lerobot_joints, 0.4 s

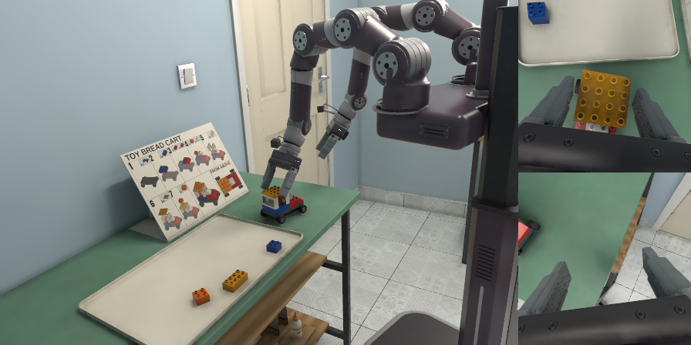R joints -12 54 25 91 129 28 18, 506 -10 134, 36 45 -82, 73 -68 -5, 94. L joints -3 59 27 86 -75 36 -13, 431 298 103, -1 57 -82, 100 2 1, 77. Torso joints 817. Base. Camera -484 1069 611, 74 -58 -35, -64 -76 -9
{"right_j1.pos": -12.1, "right_j2.pos": 54.3, "right_j3.pos": 25.2, "right_j4.pos": 90.5, "right_j5.pos": 129.4, "right_j6.pos": 28.3, "right_j7.pos": 18.4, "right_grip.pos": 100, "left_j1.pos": -2.8, "left_j2.pos": 58.7, "left_j3.pos": 27.2, "left_j4.pos": 85.6, "left_j5.pos": -74.9, "left_j6.pos": 36.3, "left_j7.pos": -13.4, "left_grip.pos": 82, "t1.pos": 817.5, "forward.pos": 0.0, "left.pos": 0.0, "turn_left.pos": 0.0}

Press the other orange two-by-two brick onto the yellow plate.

{"right_j1.pos": -12.1, "right_j2.pos": 54.4, "right_j3.pos": 25.3, "right_j4.pos": 90.5, "right_j5.pos": 129.5, "right_j6.pos": 28.3, "right_j7.pos": 18.4, "right_grip.pos": 100, "left_j1.pos": 0.2, "left_j2.pos": 52.9, "left_j3.pos": 27.0, "left_j4.pos": 89.5, "left_j5.pos": -76.2, "left_j6.pos": 35.9, "left_j7.pos": -15.9, "left_grip.pos": 82, "t1.pos": 817.6, "forward.pos": 0.2, "left.pos": 0.1, "turn_left.pos": 0.0}
